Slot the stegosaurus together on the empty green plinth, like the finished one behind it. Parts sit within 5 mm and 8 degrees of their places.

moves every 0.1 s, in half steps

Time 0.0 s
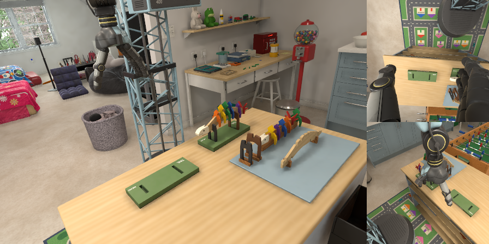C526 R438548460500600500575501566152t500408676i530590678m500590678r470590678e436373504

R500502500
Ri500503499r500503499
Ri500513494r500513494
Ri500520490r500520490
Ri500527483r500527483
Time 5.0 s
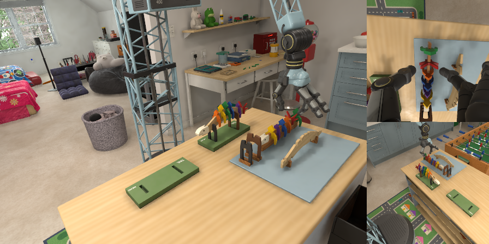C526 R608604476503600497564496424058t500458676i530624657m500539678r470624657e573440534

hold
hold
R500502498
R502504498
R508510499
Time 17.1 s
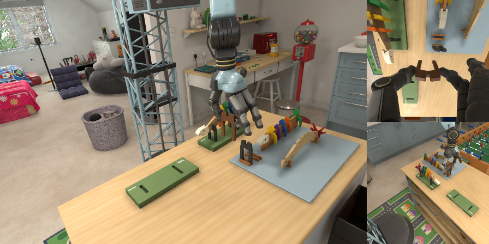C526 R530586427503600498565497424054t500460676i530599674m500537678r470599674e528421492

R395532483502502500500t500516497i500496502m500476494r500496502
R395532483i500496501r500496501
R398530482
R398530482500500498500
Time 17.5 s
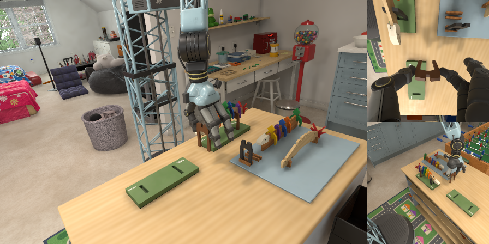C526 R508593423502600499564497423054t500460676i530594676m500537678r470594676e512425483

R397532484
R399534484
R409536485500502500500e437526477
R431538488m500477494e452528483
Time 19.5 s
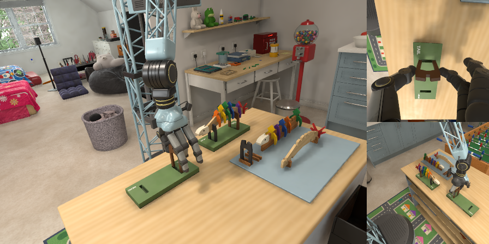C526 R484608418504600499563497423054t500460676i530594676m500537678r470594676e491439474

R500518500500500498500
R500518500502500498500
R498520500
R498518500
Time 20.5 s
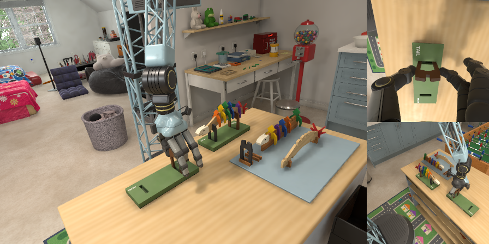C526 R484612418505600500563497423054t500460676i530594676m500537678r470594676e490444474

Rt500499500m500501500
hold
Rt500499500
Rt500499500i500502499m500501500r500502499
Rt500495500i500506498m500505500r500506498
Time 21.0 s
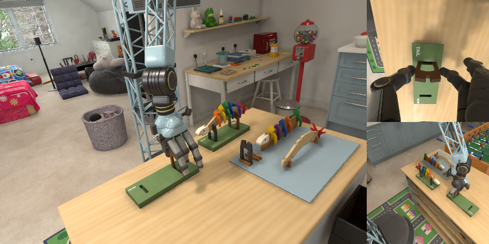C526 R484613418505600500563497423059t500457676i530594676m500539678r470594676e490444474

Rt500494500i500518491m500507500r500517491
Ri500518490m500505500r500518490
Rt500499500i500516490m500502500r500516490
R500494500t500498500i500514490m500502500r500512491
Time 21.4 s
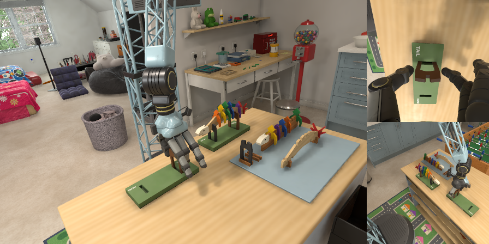C526 R484613417505600500563497423069t500453676i530613666m500545678r470613666e490444474

R500482500i500510492r500510492
R500458500i500506495r500508494
R502430500i500502498
R524424501t500504500m500496500r500502498
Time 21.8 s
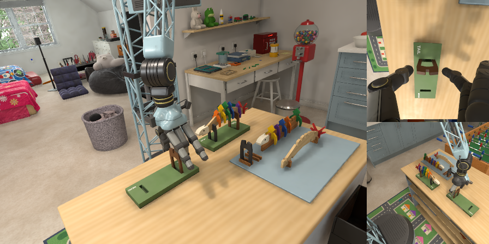C526 R484604417505600500563497423071t500451676i530621660m500546678r470625657e490436475

R562440507t500505500i500503497m500495500
R595466511t500505500m500495500e575468525
R610486509500498502500m500495499r500502498e589486529
R611500512t500510498i500500499m500484497r500501499e589502529
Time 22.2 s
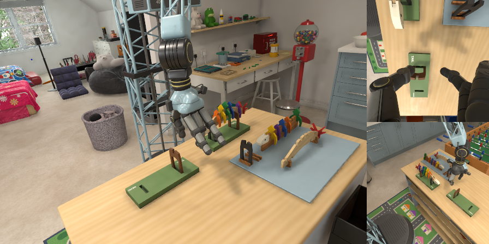C526 R501595419505600500564497423062t500456676i530621660m500541678r470620661e503428479

R609504511498500502500t500502500i500504497m500497500r500505496
R609504511498500502500t500499500i500503497m500504501
R609504511498498502500t500497501i500503497r500505496
R608506511498498502500i500505496r500504496
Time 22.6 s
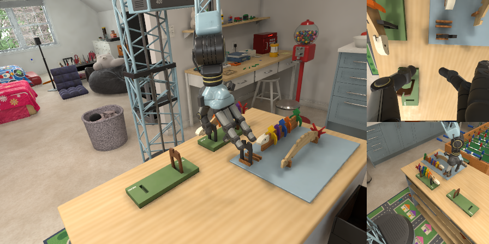C526 R525595422503600499564497423057t500458676i530619662m500539678r470623659e521430486

R604508508498500502500i500503497r500502498
R590512509498500502500
R574518508i500505496
R550522505i500503497
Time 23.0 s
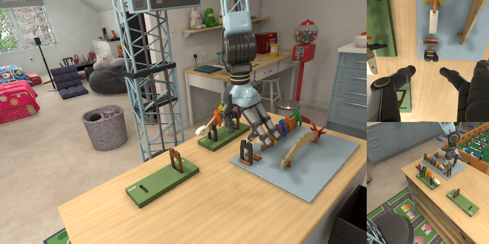C526 R545597424502600497564497424060t500457676i530619662m500540678r470625657e534435493

R526522502
R510518501i500505496
R502508500
hold
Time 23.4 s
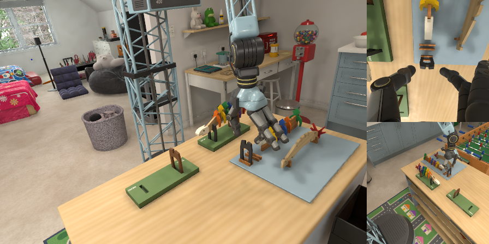C526 R548600424502600497564496424060t500457676i530621661m500540678r470625657e536439493

Ri500505496
hold
R500510500i500502498
R500524500
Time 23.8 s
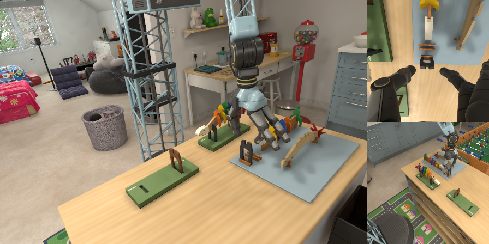C526 R548601424502600497564496424060t500457676i530625657m500540678r470625657e535439493

R498540500e504530501
R498554498
R500552500
R498540500t500506499i500498502m500492499r500498502
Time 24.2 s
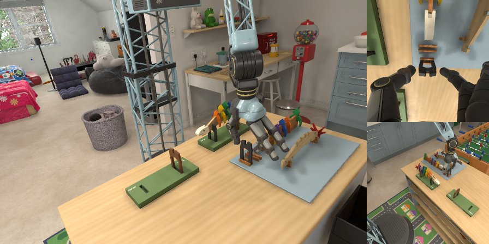C526 R548610424502600498564497424060t500457676i530625657m500540678r470625657e536449493

R498522500t500502500i500499500m500499500r500500499
Rt500504499i500499501m500495499r500499500
Rt500500501i500501499m500501500r500501499
Rt500500501
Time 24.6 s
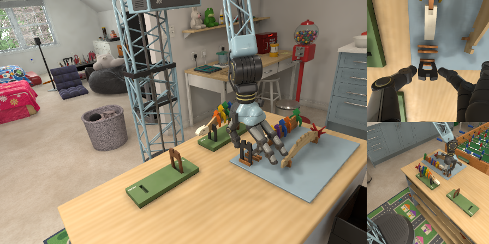C526 R548613424502600497564496424052t500460676i530624657m500536677r470624657e535451492

R500502500t500503500m500498501
Rt500506500m500496501
hold
Rt500505500m500495500
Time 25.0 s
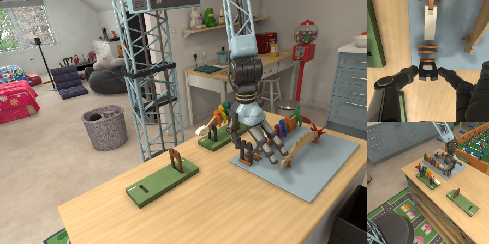C526 R548613424502600497564496424046t500465676i530625657m500534678r470625657e535451492

Rt500505499i500499501m500491498r500499501
Rt500515495i500494505m500476492r500493506
Rt500524492i500493506m500464486
Rt500522493i500492506m500468488r500492506
R500494500i500492506r500492506
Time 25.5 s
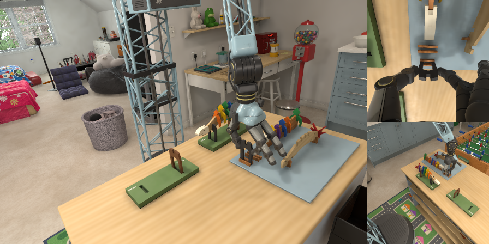C526 R548613424502600497564496424041t500467675i530618663m500531678r470618663e535451492

R500482500t500520494i500492506m500469489r500492506
R498458500t500519494i500492505m500470490r500492505
R494430497i500492505m500471490r500492505
R481412493t500518495i500492505m500472491r500492505
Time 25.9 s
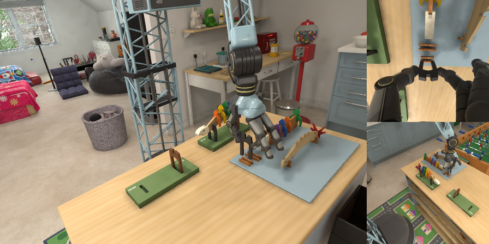C526 R547604424503600497564496424042t500467675i530608669m500531678r470608670e535442493

R459410488i500492505r500492505
R436426481i500492505r500492504e471428494
R415450474
R401474470i500497501r500496502
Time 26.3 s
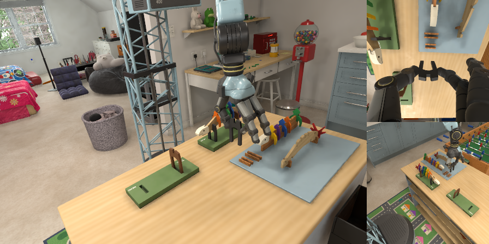C526 R535588420503600497565496424042t500467675i530599675m500532678r470598675e528427491

R396492467i500499500m500473491r500496502
R394498467
R394500467i500498501
R394500467502502500500
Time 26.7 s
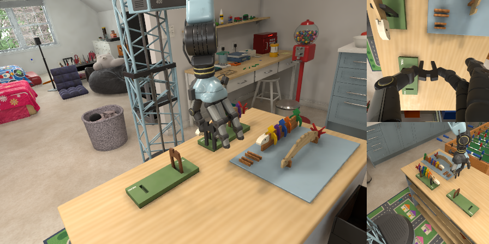C526 R512586413502600497565496424042t500467675i530597675m500532678r470595676e513425483

R394500467e433504474
R394500467e433504476
R396500467e433508476
R396500467500500498500e428506480
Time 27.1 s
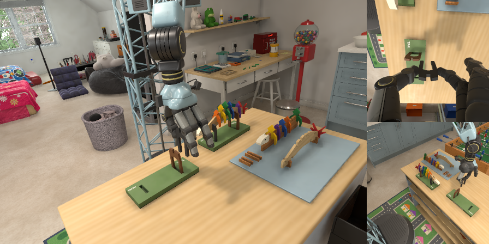C526 R489586405502600498564497423042t500467675i530596676m500532678r470595677e498427478

R394500467e428512480
R395508469e432522480
R399524470500502500500
R415546474
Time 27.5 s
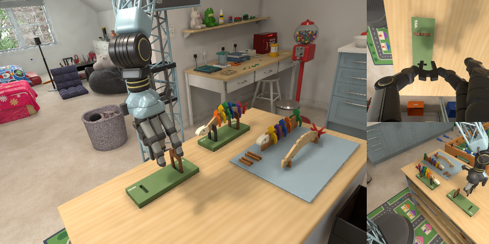C526 R467587398503600499564497423042t500467675i530596676m500532678r470595677e483433474

R434570479
R459580488
R480574495
R496556497
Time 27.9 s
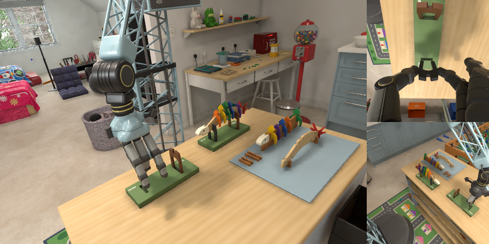C526 R457602395504600500563497423042t500467675i530596676m500532678r470595677e474449471

R500538500
R500522500
hold
R500502500
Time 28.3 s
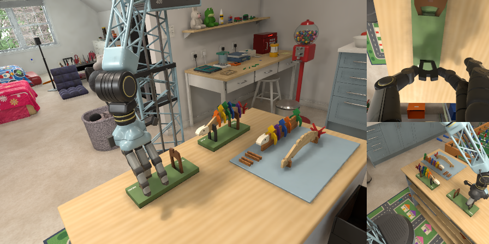C526 R457608395503600499563497423042t500467675i530596676m500532678r470595677e474454471

hold
hold
R498504502
R496508501
R496512501
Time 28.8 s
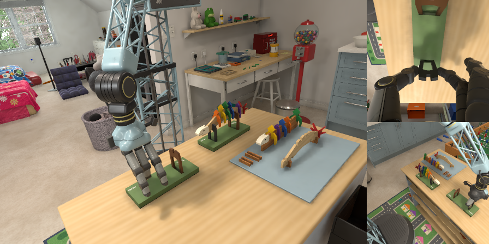C526 R456609395503600499563497423042t500467675i530596676m500532678r470595677e473454471

R498516500502500498500
R500518500
R500520500500500498500
R500518500500500498500
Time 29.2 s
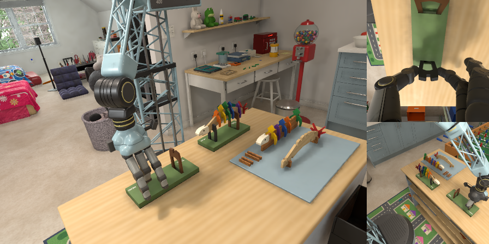C526 R456612395505600500563497423042t500467675i530596676m500532678r470595677e472458471

R500518500
R500518500
R500516500
hold
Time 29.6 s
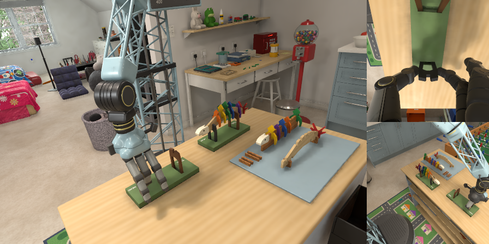C526 R456614395505600500563497423042t500467675i530596676m500531678r470595677e471461472

hold
Rt500516496i500499500m500478494
Rt500507501i500498500m500484497
Rt500484507i500497501m500505504r500498501
Rt500457505i500497501m500535507r500497501
R500508502t500447499i500497501m500553501r500496501
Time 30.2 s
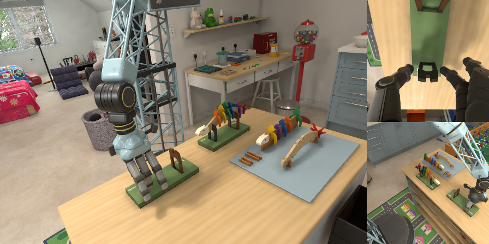C526 R456615395505600500563497423087t500442683i530592677m500552685r470592677e471462472

Rt500457494i500498501m500539498
Rm500525494
Rt500489496m500514496
Rt500494498
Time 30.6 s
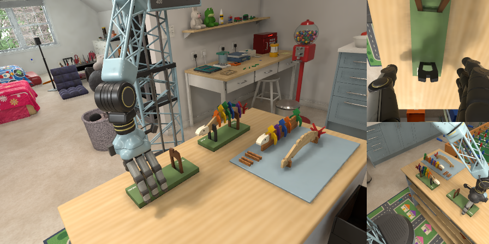C526 R456615395505600500563497423152t500410677i530591678m500588679r470590678e471462472

R500500500t500499499i500498500m500501498r500498500
R500488500t500504499i500494500m500495499r500494500
R504472501t500508500i500491500m500492500r500491500
R516446504t500509500i500490500m500491500r500490500
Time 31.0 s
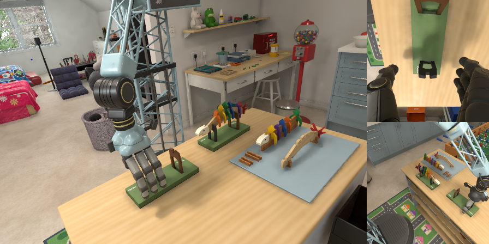C526 R456610395505600500563497423144t500415676i530582678m500582678r470582678e471458471

R531428508t500510500i500490500m500490500r500490500e534418501
R559430514t500509500i500490500m500489500r500490500e554418506
R586448522502500498500t500507500i500490500m500490500r500490500
R602472524t500506500i500490500m500489500r500490500
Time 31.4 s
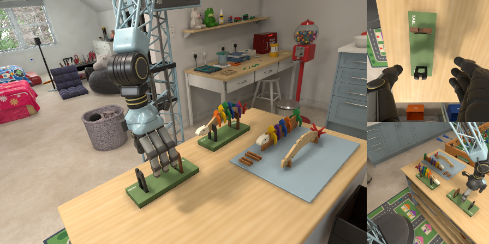C526 R470597399506600500563496422120t500425677i530570678m500569678r470569678e480442472

R603492527t500506499i500489500m500489500r500489500
R607504529502498498500t500507499i500489500m500489500r500489500
R609504527t500508500i500489500m500489500r500489500
R607502527502500498500t500509500i500489500m500489500r500489500e566488517
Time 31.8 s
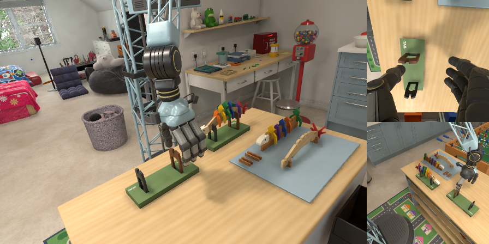C526 R493597405507600501563496423099t500433676i530556678m500555678r470556678e494438475

R605502527503500496500t500510500i500489500m500489500r500489500e566490519
R605504527t500510500i500489500m500489500r500488500
R605504527501500496500t500510500i500488500m500489500r500488500
R607504527501500496500t500510500i500488500m500488500r500488500
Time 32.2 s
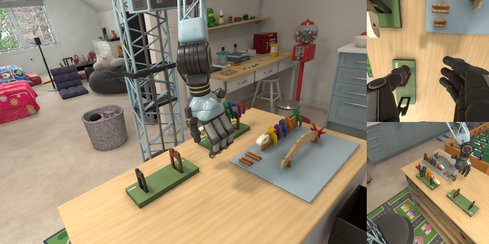C526 R516597411509600501563495423075t500444676i530542678m500542678r470541678e508437479

R607502527501500496500t500510500i500488500m500488500r500489500
R607504527503500496500t500510500i500489500m500488500r500489500
R607504527503500496500t500511500i500489500m500489500r500488500
R605504527501498496500t500512500i500489500m500494500r500489500
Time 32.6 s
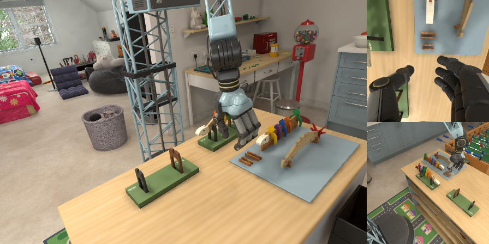C526 R540597417511599503563495423049t500455676i530529678m500528679r470528678e519438484

R608504525501498496500t500512500i500494500m500494500r500495500e554504530
R607504527501500496500t500512500i500495500r500497500e558510530
R607504527501500496500t500512500i500498500e554508532
R605502527501500496500t500505500e552510532
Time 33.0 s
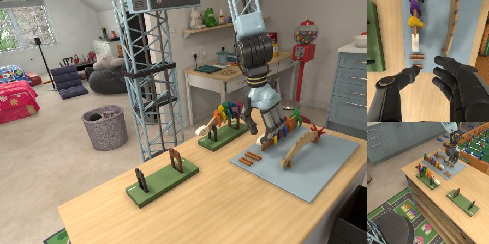C526 R563597423514599503564494423031t500469676i530523678m500523678r470523678e531441490

R603504529t500507498i500496499m500495499r500495499
R606504525501500496500t500502500i500499500m500499500r500499500
R608504525t500505500
R603506527t500507498i500498499m500498499r500498499
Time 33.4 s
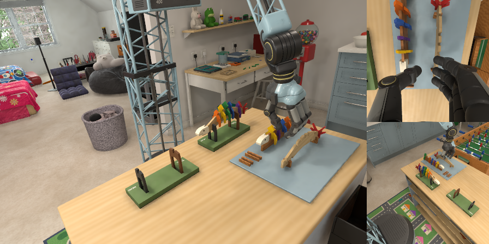C526 R586598429515599504563493423025t500473676i530521678m500521678r470521678e542446497

R595510526t500503500i500501500m500501500r500501500
R580516519
R561522515500500498500
R535522507
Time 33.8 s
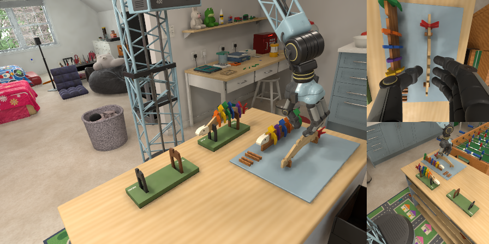C526 R602601433516599504563493423023t500475676i530522678m500522678r470522678e549454503

R516520504
R506512503
hold
R498502500
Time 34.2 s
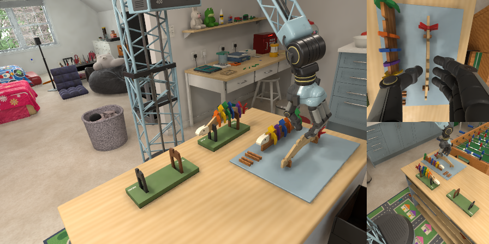C526 R603603433516599504563493423023t500475676i530522678m500522678r470522678e550457504

hold
hold
hold
R502516498
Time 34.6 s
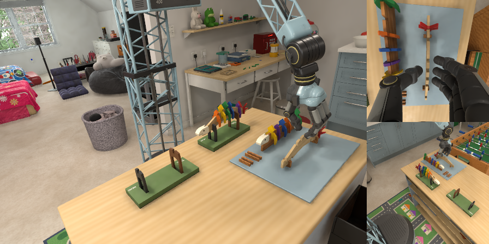C526 R603603433516599504563493423023t500475676i530522678m500522678r470522678e550457504

R503532496
R501550496500498500500
R501556496500498500500t500502500i500498500m500498500r500499500
R500548498i500499500m500499500
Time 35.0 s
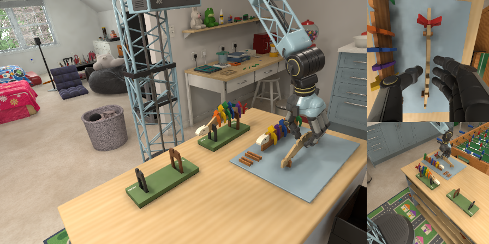C526 R603613433516599505564494424022t500476676i530521678m500521678r470522678e548468504

R500530500t500508498i500496499m500496499r500496499
R500514500t500501500i500499500m500499500r500500501
Rt500506498i500497499m500496499r500497499
Rt500498500i500500501m500500501r500499500
Rt500500501i500499500m500499500
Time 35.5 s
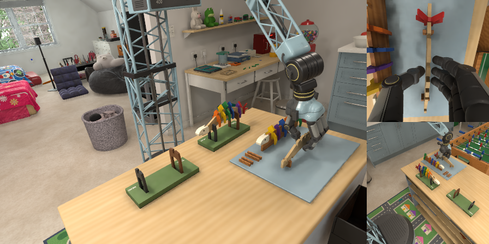C526 R603616432516599505564493424015t500480675i530519678m500519678r470519678e547472504

Rt500502501i500496500m500497500r500496500
Ri500495500m500495500
Rt500504500m500495500r500496500
Rt500504500i500496500m500495500r500496500
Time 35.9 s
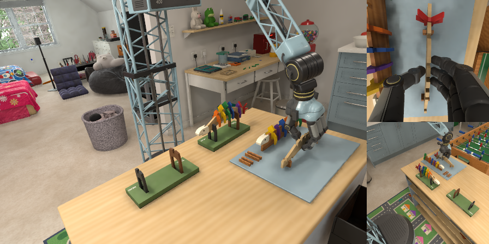C526 R603616433516599505564493424008t500483676i530515678m500514678r470515678e547472504

Rt500504500i500495500m500495500r500496500
Rt500501500i500495500m500495500r500496500
Rt500499500i500500499m500500499r500496500
Ri500501500m500501500r500496501
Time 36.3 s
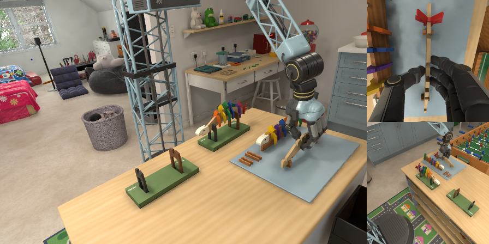C526 R603616432516599504564493424006t500482676i530512678m500512678r470511678e547472504

Rt500511496i500495498m500494498r500497499
Rt500522490i500488496m500488496r500492496
Rt500529485i500484494m500484493r500487493
R500500500t500527486
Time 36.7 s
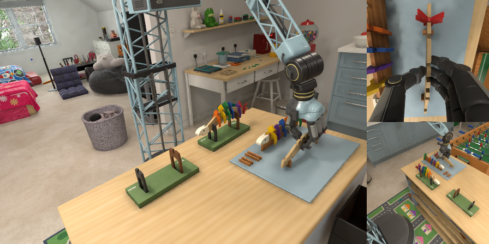C526 R603616433516599505564493424002t500486675i530511678m500511678r470511678e547472504

R500488500
R498472500
R490444499i500485493r500487494e514428500
R475426494
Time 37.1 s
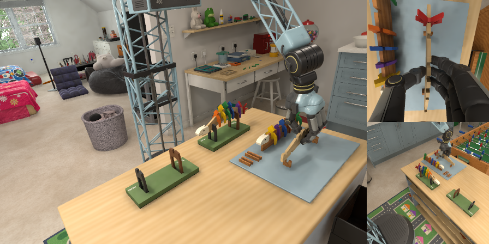C526 R602607432516599504564492424002t500486675i530511678m500511678r470511678e548464503

R445426490
R417442486
R400462482
R396478481
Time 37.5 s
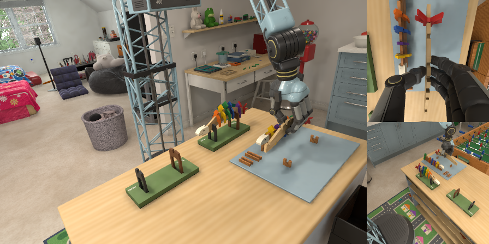C526 R584596429517599504564492424002t500486675i530511678m500511678r470511678e543445498

R393486483
R392488481e450462467
R392488481
R392488481502502502500
